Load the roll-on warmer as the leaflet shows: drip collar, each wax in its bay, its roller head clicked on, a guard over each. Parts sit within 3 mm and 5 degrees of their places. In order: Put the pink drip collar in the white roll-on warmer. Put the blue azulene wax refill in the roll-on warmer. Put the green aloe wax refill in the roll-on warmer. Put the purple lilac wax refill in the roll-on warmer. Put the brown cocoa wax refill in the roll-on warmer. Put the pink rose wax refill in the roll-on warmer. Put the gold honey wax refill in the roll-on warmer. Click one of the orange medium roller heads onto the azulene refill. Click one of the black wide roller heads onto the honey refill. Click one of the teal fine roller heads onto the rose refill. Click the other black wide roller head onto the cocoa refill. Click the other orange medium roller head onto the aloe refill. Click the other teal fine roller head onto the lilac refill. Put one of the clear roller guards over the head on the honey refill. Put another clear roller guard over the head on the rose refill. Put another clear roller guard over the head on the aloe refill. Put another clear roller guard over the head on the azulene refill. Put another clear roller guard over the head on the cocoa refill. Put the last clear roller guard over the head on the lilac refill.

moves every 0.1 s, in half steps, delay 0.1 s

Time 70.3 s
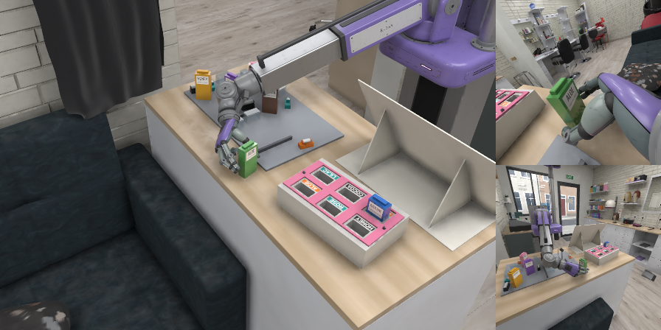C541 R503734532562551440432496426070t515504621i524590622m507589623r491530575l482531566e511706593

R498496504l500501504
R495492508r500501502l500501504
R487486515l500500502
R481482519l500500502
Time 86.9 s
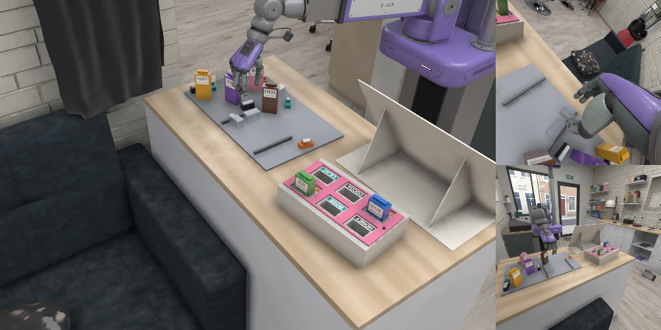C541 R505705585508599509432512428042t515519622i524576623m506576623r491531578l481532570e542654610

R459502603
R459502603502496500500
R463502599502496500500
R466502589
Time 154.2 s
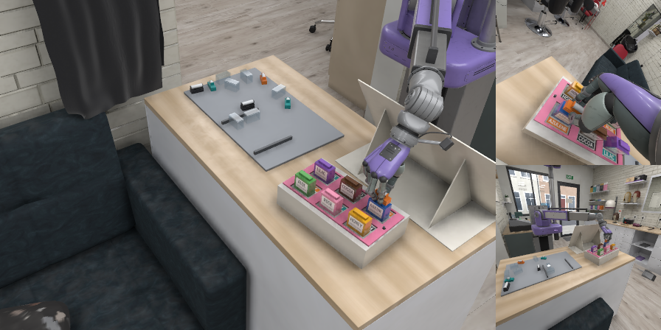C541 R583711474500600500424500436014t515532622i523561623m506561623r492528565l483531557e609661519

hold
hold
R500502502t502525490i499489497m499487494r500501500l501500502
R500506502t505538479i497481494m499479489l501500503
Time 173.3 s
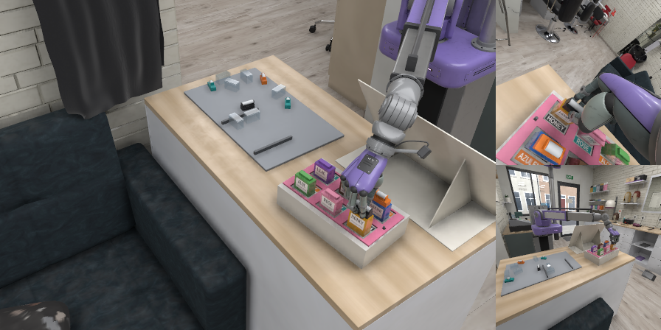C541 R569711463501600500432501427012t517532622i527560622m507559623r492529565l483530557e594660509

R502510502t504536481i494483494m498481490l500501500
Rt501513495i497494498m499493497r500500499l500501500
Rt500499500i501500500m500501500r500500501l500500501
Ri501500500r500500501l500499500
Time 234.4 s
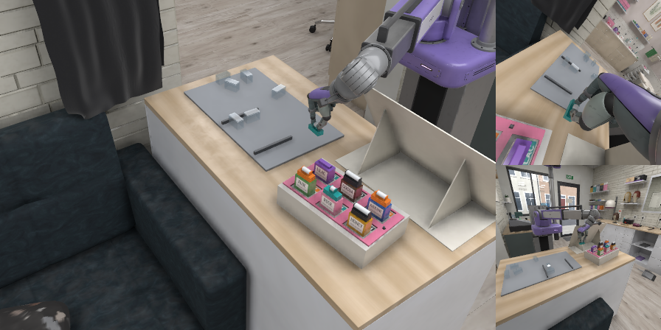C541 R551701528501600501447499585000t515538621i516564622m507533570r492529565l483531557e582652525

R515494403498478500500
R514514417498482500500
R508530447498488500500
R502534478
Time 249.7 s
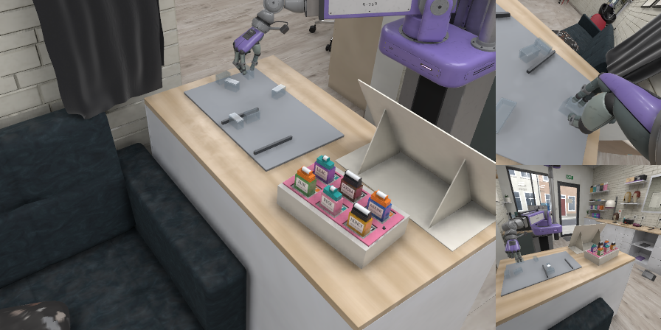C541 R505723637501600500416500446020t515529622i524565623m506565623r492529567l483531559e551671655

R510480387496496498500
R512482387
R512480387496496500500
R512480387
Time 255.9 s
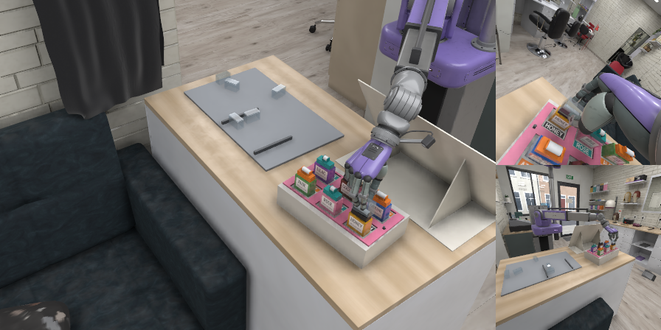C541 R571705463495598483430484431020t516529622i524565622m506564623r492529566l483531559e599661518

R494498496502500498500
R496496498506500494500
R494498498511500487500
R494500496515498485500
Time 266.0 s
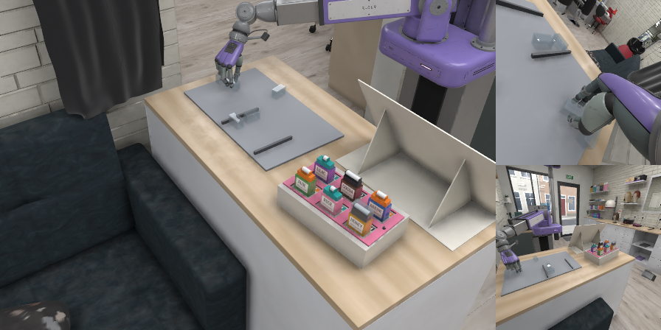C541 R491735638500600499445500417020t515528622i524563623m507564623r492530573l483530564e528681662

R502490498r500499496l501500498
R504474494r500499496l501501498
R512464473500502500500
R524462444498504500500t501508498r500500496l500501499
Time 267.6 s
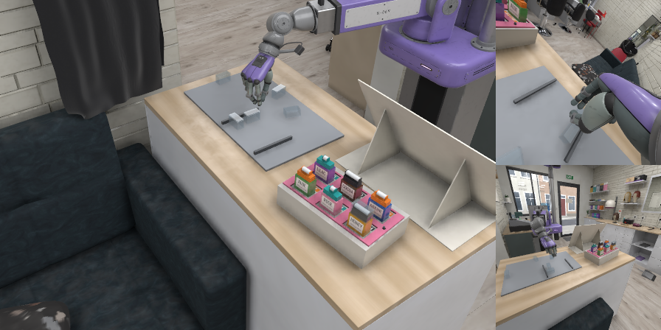C541 R516716578501600491436494424008t516535620i523558622m507559621r492529567l483531559e555666613

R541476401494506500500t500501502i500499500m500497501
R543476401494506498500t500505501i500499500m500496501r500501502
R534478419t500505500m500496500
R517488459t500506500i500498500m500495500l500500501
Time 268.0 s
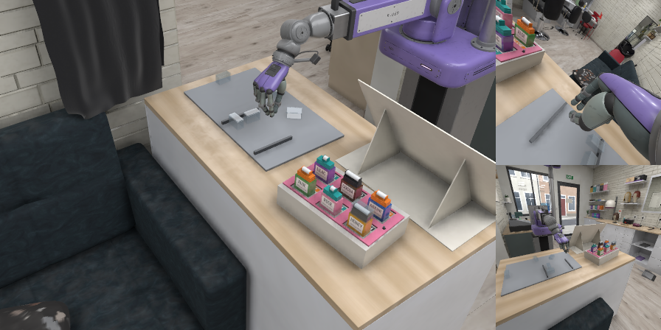C541 R523712560501599489433492426007t515536622i524558622m507557623r491531578l482533570e560664601

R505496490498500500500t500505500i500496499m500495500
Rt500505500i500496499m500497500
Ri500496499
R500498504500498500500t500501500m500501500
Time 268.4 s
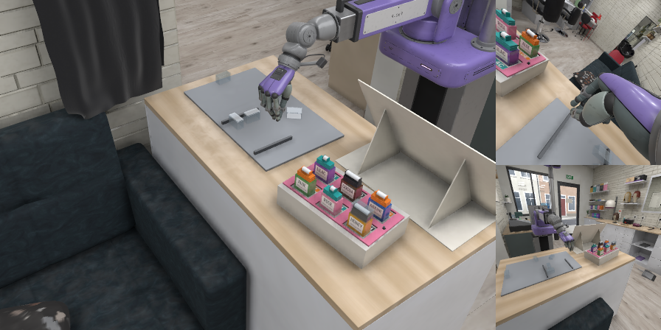C541 R525710554501599488433492426000t515542622i524555621m507552623r491531579l482532570e562663597

R502500506502492502500t499491501i501509502m500510501
R505502512502484502500t499474501i501522503m501522501
R507504520504476504500t500469499i500525502m500530499
R510506527504468504500i499522500m499523498
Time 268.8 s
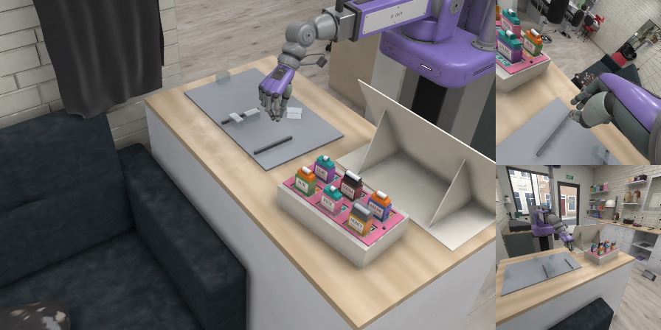C541 R526711555501599489439492421027t515526624i525569624m507568625r491531579l482532570e561663599

R512508529506462506500i499513499
R510508529506460506500
R512508529504460506500m500501500
R512508531504462506500t500499500
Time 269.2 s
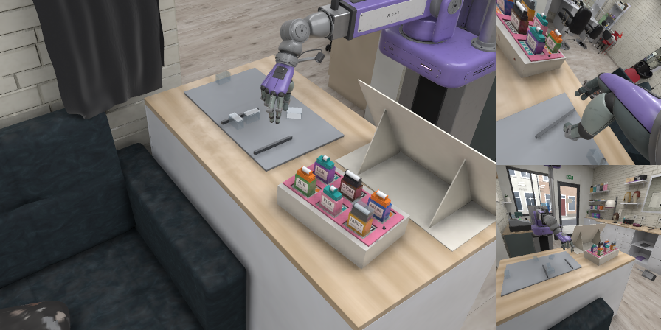C541 R528713561499600493462493408061t515510622i524586623m506586623r491531579l482532570e558664604

R512508531505462508500
R510508531505462508500
R512508531503460508500
R512508531502460506500
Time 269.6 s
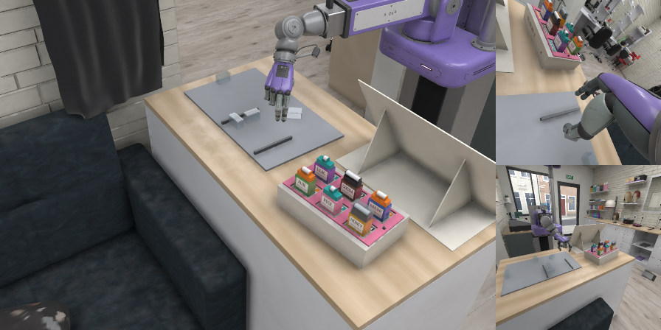C541 R530715567495600495489495401062t515509622i524586623m506586623r491531579l482532570e555666609

R512508529502460506500
R512510531503460508500
R512510531501462508500
R512508531501462508500
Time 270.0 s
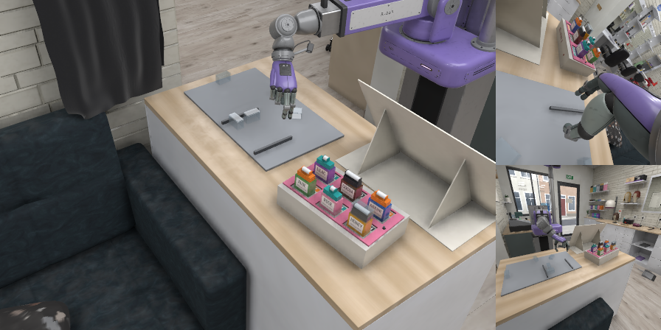C541 R532716572491599495514496401062t515509622i524586623m506586623r491531579l482532570e553667612

R512508531501462508500
R512508531501462508500
R512508531499460508500
R512508531499460508500
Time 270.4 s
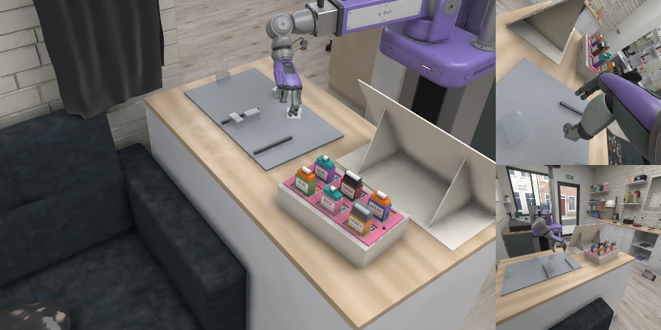C541 R535719579486599491544498410062t515509622i524586623m506586623r491531579l482532570e550668616

R510508531498462506500
R512508531498462506500
R512510531496462506500
R512510531496462506500
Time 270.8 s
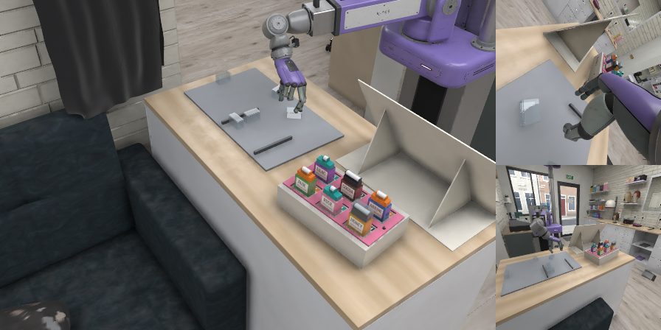C541 R537720585484598486564499423062t515509622i524586623m506586623r491531579l482532570e548669619

R510510531496460506500
R510508531496460506500
R510508531494462506500
R510508531494462506500
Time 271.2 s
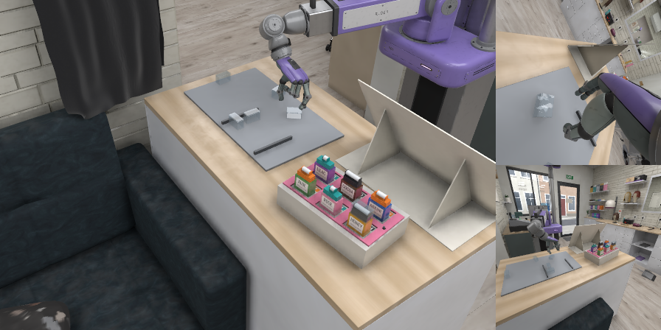C541 R539722591485596478583501444062t515509622i524586623m506586623r491531579l482532570e546671621

R510510531494462504500
R510510531494462504500
R510510531494462504500
R510512527494466502500
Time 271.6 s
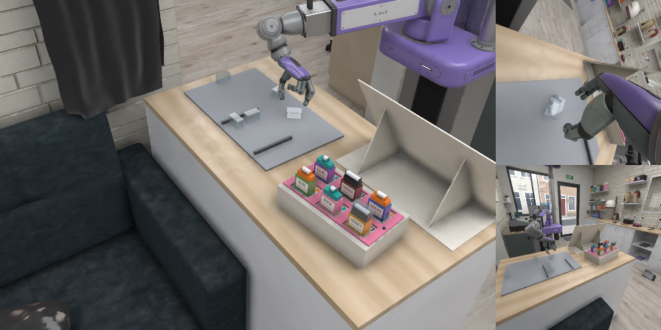C541 R542725597488594468596502472062t515509622i524586623m506586623r491531579l482532570e544674624

R507520520496476502500
R503522514498484500500
hold
R500504502
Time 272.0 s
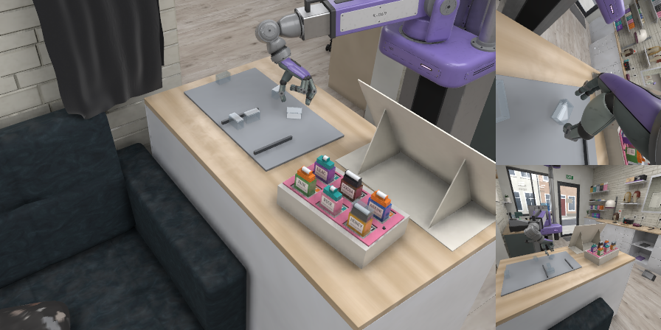C541 R543728601492593464599503487062t515509622i524586623m506586623r491531579l482532570e543676625

hold
hold
R500510498500500502500
R500520494500498502500
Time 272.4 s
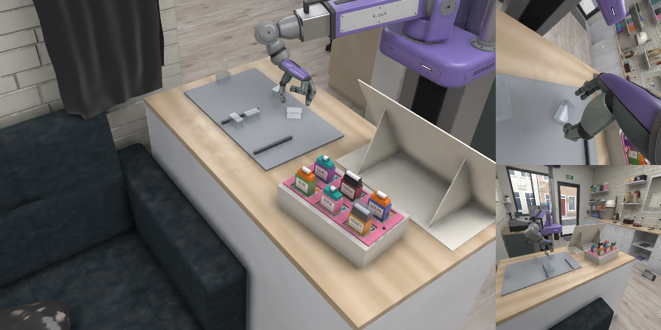C541 R543729601493593465599503488062t515509622i524586623m506586623r491531579l482532570e543677625

R500528494
R500530494
R500528496
R500524498
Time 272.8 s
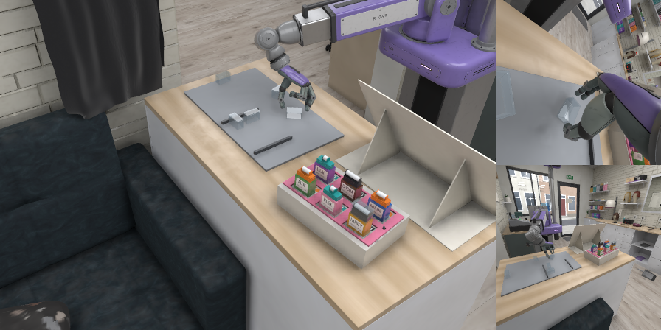C541 R543734599493593465599504489062t515509622i524586623m506586623r491531579l482532570e542681623

R500514500
hold
hold
Rt500502500i500498500m500498500
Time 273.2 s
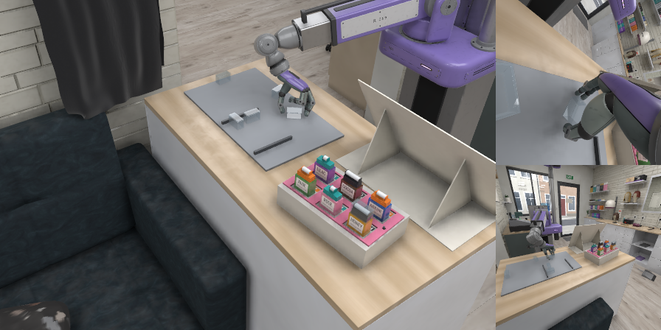C541 R543738599493593465599504489061t515510622i524585623m506586623r491531579l482532570e542684623

Rt500505500i500494500m500495500
Rm500495500
Ri500495500m500495500
Rt500502500i500495500m500495500
Ri500495500m500495500
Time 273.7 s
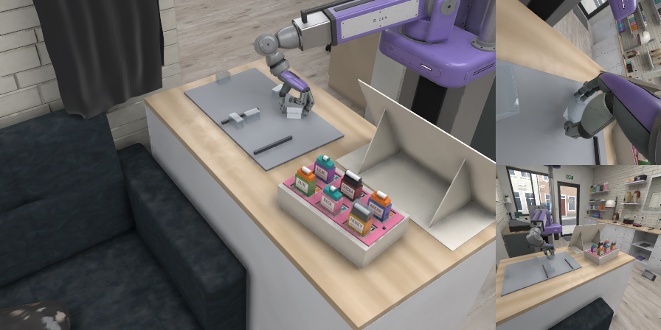C541 R543738599493593465599504489050t515514622i524579623m506580623r491531579l482532570e542684623

Rt500502500i500495500m500495500
Rt500498500i500501500m500495500
Rt500501500i500499500m500499500
Rt500507499i500497500m500498499r500499497l501500499
Rt500510499i500496500r500499496l501499496
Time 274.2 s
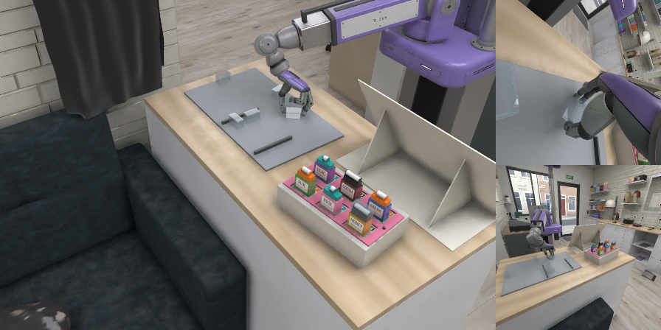C541 R543738599493593465599504489047t515513622i524576623m506576623r491531578l482532570e542684623

Rt500510499i500495500m500496499r500499496
Rm500495499r500499496l501499496
Rr500499496l501499496
Ri499495499r500499496l501500496
Rr500499496l501500496
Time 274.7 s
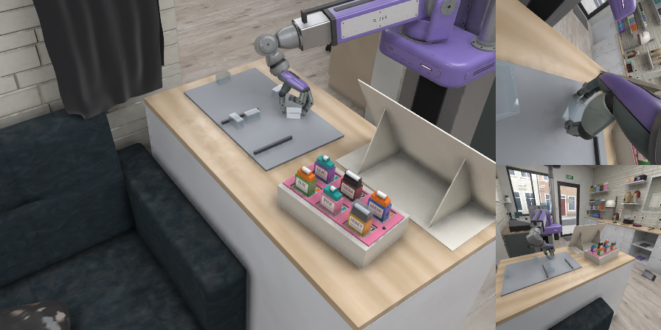C541 R543738599493593465599504489045t515515622i524575623m506575623r492530573l483531564e542684623

Rt501509498r500499496l501500497
Rr500499496
R500498502
hold
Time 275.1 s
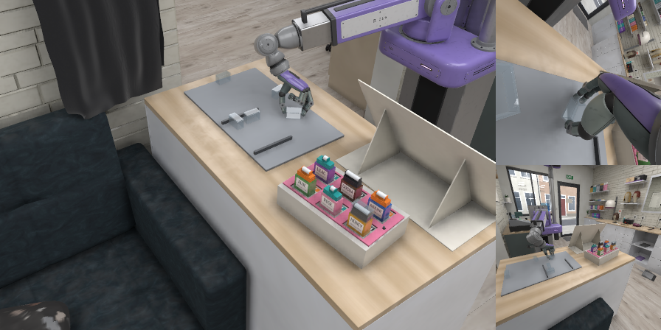C541 R543738599493593465599504489045t515515622i524575623m506575623r492528568l483531560e542684623

Rt501508499r500500497
hold
hold
R500494502
R500490502
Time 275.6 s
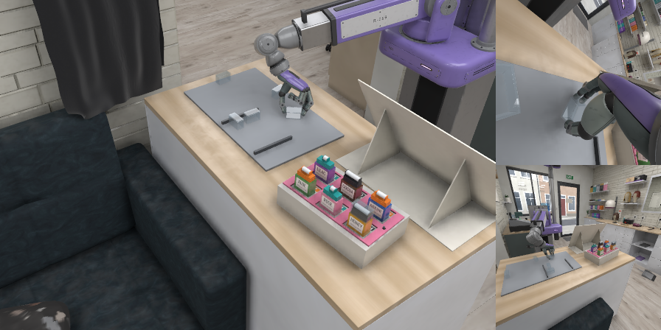C541 R543738599493593465599504489045t515515622i524575623m506575623r492528567l483531559e542684623

R502484502
R502480500
R500482500500508500500
R500488500500516500500
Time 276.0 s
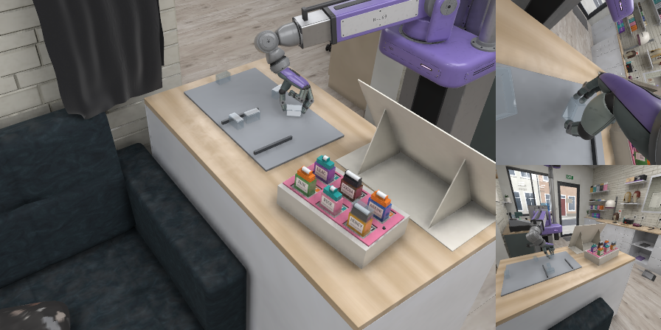C541 R543734599492593465599504488045t515515622i524575623m506575623r492528567l483531559e543681623

R502492500500520500500
R502492500500522500500
R500490500500528500500
R498488498500534500500
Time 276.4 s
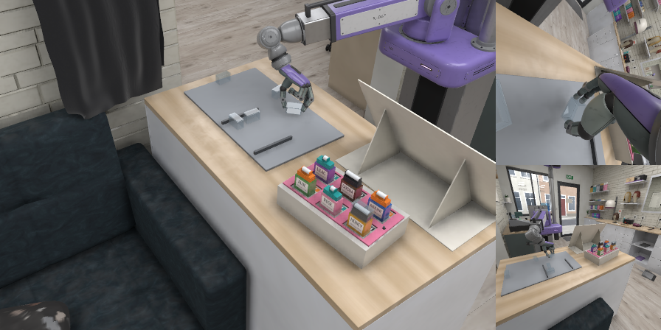C541 R543733599487593467596504474045t515515622i524575623m506575623r492528567l483531559e546680626

R498488496502538500500
R498488494502540500500
R495490492502540498500
R493490492502538498500
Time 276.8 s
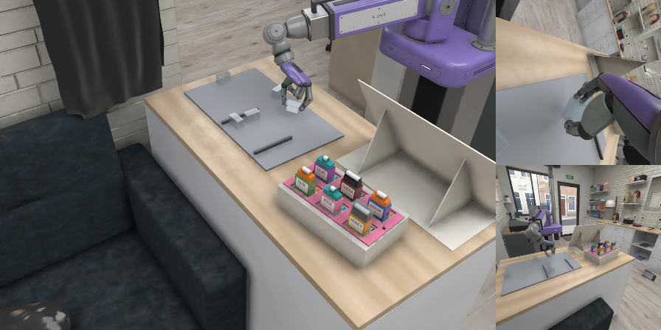C541 R542731598480594472588504452045t515515622i524575623m506575623r492528567l483531559e550678629

R491492491502538498500
R491492489502538498500
R489492487504538496500
R487494485504538496500
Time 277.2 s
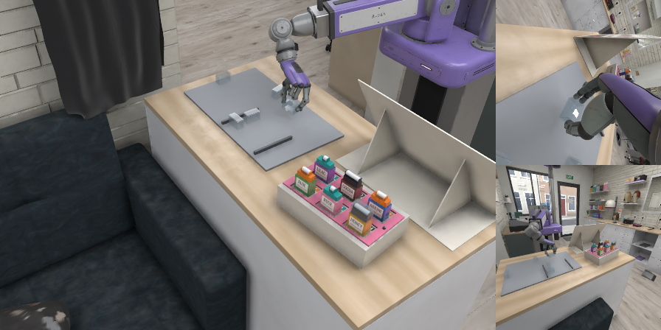C541 R540729596475595481569503427045t516515622i524575623m506575623r492528567l483531559e555676629

R485494483504538494500
R483496481504538494500
R481496479505538492500
R478496477505536490500
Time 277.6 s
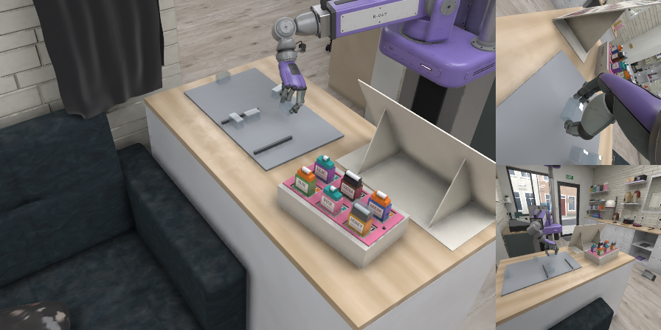C541 R537728593476596489550503413045t516515622i524575623m506575623r492528567l483531559e556675627

R476496476503536488500
R472496476503536486500
R470496474503536484500
R468496470503534484500
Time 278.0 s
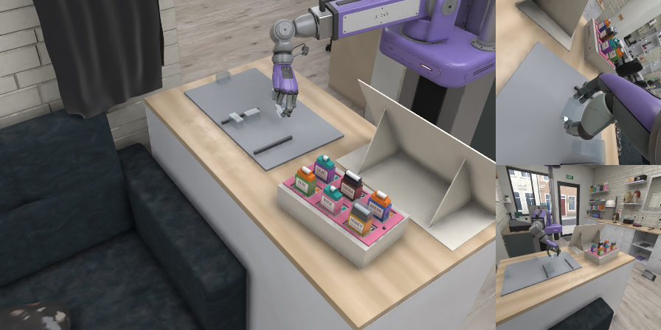C541 R532728588483599498526503403045t516515622i524575623m506575623r492528567l483531559e553674623

R466496468501532480500
R464498468500530478500t499509499r500501498
R462498469500528476500
R462498469498526474500
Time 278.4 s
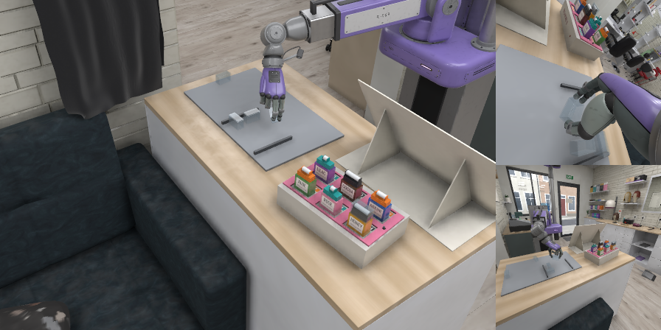C541 R524728581500600503501503400045t515515622i524575623m506575623r492529567l483531559e543674615

R462498469496524470500
R462498471496522468500
R464498472494520468500
R464500474494518466500
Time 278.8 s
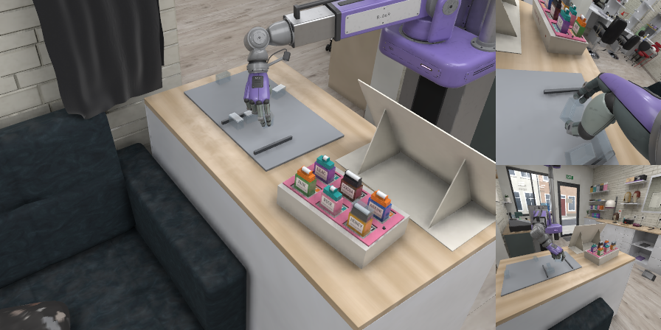C541 R517728574522598499484503401045t514515622i524575623m506575623r492529567l483531559e529676611

R468502476492514465500
R468502478490512465500t502509499i500496500r499500497
R473504482490510465500
R475506486490508465500
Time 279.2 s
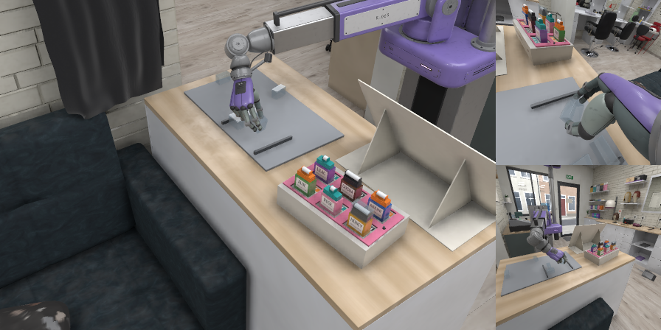C541 R512728569542590492476502403045t514515622i524575623m506575623r492529567l483531559e518680609

R479508487489506463500
R481508489489504463500
R485512491487504463500
R488516495487502463500
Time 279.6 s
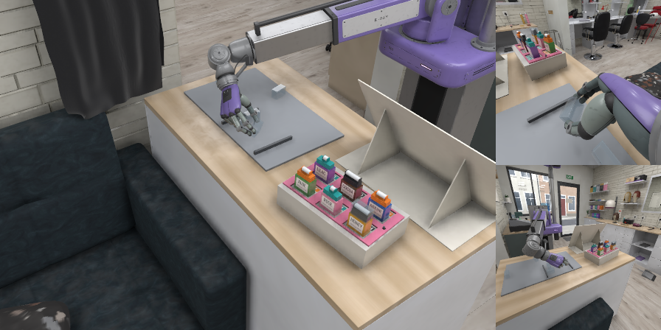C541 R508729566566573482472502404045t515515622i524575623m506575623r492529566l483531559e502692609

R492518497487502463500
R494518498490502467500
R498512500494500478500
R500504502497500490500
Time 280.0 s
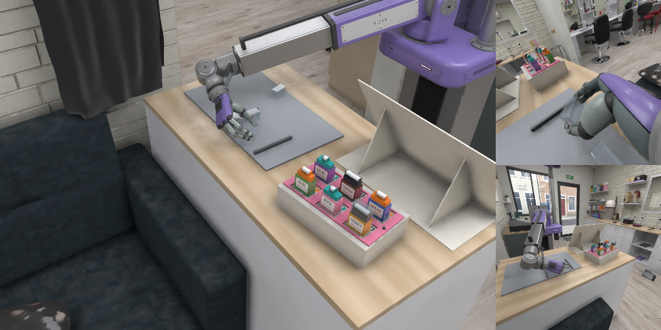C541 R506733565581553476471502404045t515515622i524575623m506575623r492529566l483531559e495703610

hold
hold
hold
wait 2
R504496500
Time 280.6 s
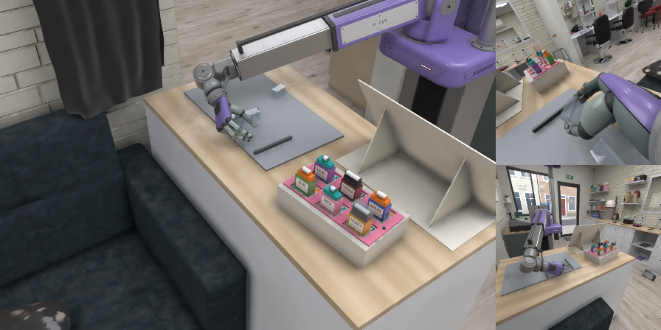C541 R506733565582551476471502404045t515515622i524575623m506575623r492529566l483531559e495704610

hold
hold
hold
R500506502
R500514502
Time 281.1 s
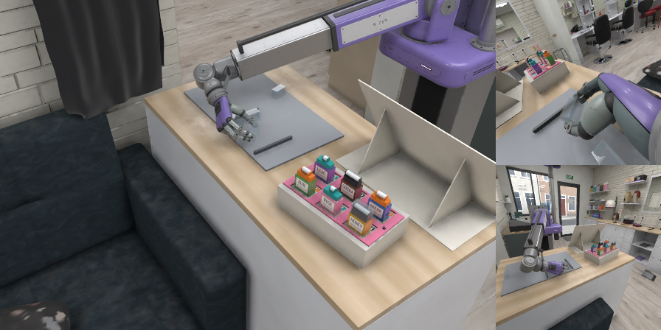C541 R507733565582551476471502404045t515515622i524575623m506575623r492529566l483531559e495704610

R502518502
R502516502
hold
hold
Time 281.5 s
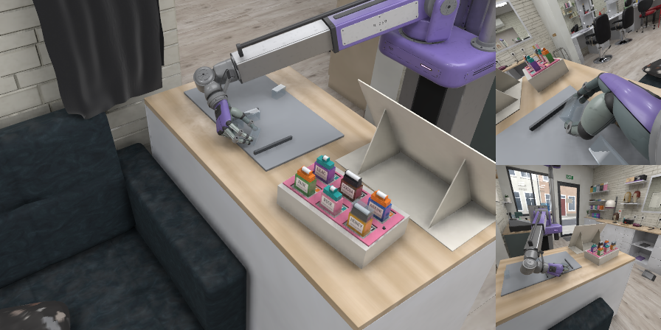C541 R507736565582551476471502404045t515515622i524575623m506575623r492529566l483531559e495706610

hold
Rt500504500i500498500m500498500r500500499l500500501
Rt501500500i500499500m500501500r500500501l499500500
Rt500499500i500501500r500500499l501500500
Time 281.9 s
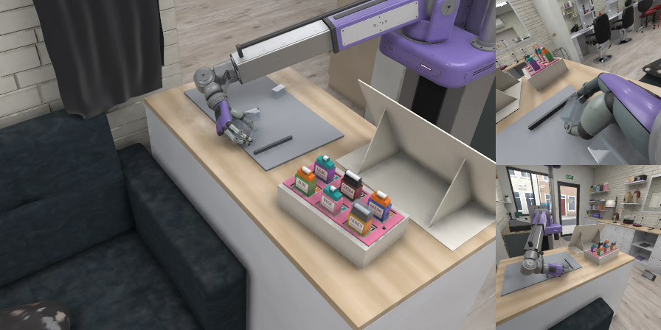C541 R507736565582551476471502404046t515514622i524576623m506576623r492529566l483531559e495707610

Rm500501500r500500499l501500500
Rt500499500i500501500m500501500
Rt500499500i500501500m500501500
Rt500495500i500505500m500505500r500500501l500500501
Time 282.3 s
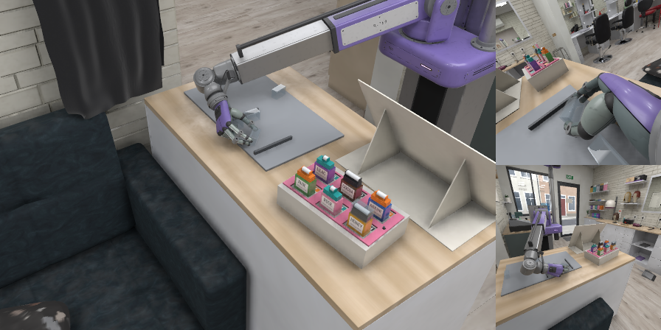C541 R507736565582551476471502404048t516513622i524577623m506577623r492529566l483531558e495707610

Rt500493500i500510500m500509500r499501506l500500506
Rt500495500m500508500r499501507l500500505
Rt499499500m500505500r499501506
Rr500502504l500500505
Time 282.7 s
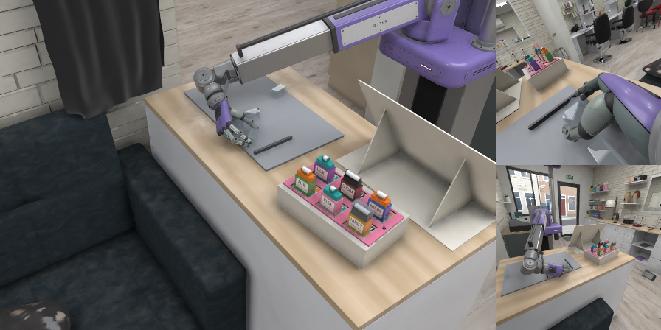C541 R507736565582551476471502404064t516507622i524586623m506586623r491530573l482531563e495707610

Rr500501504l500502507
R498496502r500501503
R492492505
R484484505
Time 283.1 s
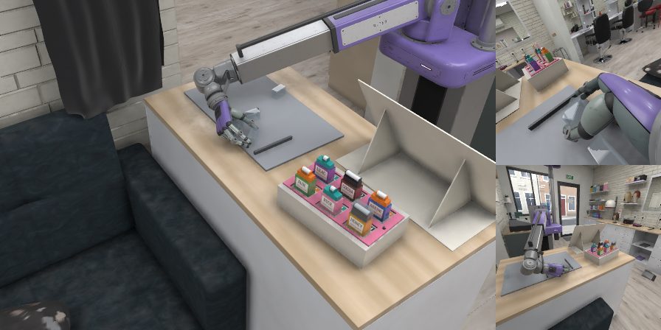C541 R506736565582551476471502404064t515508622i524587623m506587623r491531578l482532569e495707610

R478476508
R475470510l500500501
R475468510
R482468507500502502500
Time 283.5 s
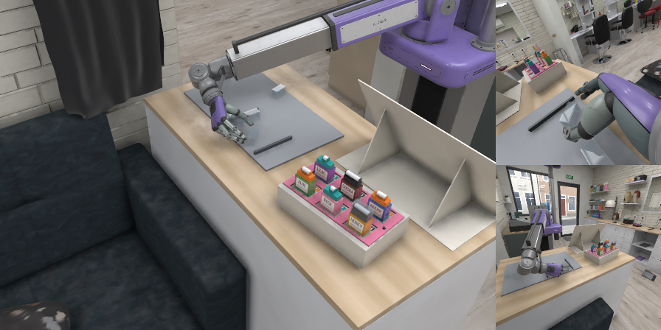C541 R501731566582551476471502404064t515508622i524587623m506587623r491531578l482532570e489702612

R494472504502508506500
R504478504503514510500t500504500i500498500m500496500
R508480503505522514500t500508500i500494500m500493500
R510482503507528518500t500510500i500491500m500490500
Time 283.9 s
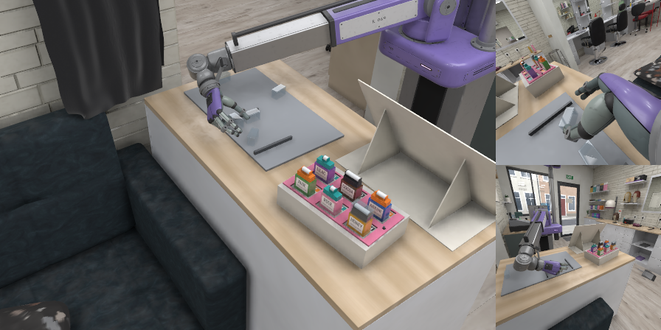C541 R500727567578556471465502406060t515510622i524585623m506585623r491531578l482532570e494695614

R512486503509532519500t500509500i500490500m500495500
R512488501509532519500t500506500i500492500m500495500
R512490501509532517500t500504500i500497500m500495500
R512492501511532517500t500495500i500497500m500498500
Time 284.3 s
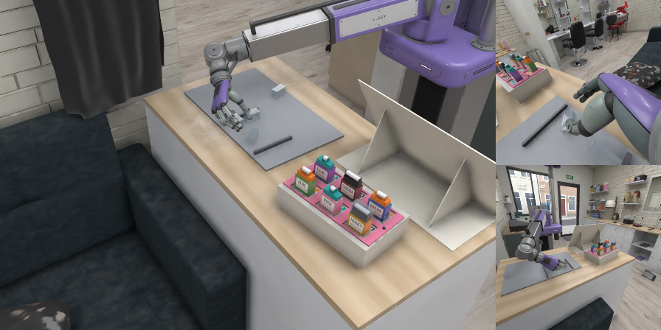C541 R501725567565566461447502415042t515519622i524575623m506577623r491531578l482532570e505690617

R512492501513532517500t501500499i499496499m500496499r500499497l501500499
R512492501515532517500t500498500i500499500m500499500r500500499l500500501
R512494501515532517500t500504500i500501500
R512496499515532515500t500504499i500501500m500499500
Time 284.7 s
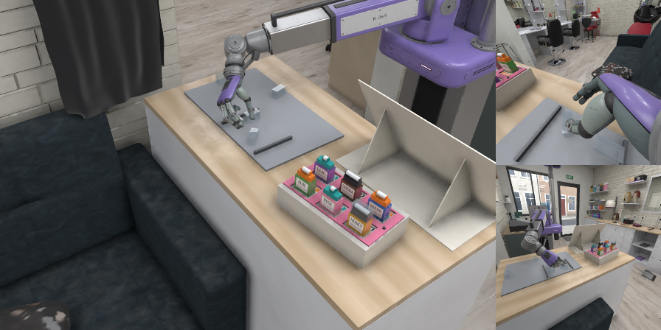C541 R503724566544578455427501432039t515518622i524572623m506573623r491531578l482532569e525682617

R512496499517532513500t500503500i500501500m500501500
R512494499517532513500t500501500m500501500
R512494499519532513500m500501500
R512496499519532511500
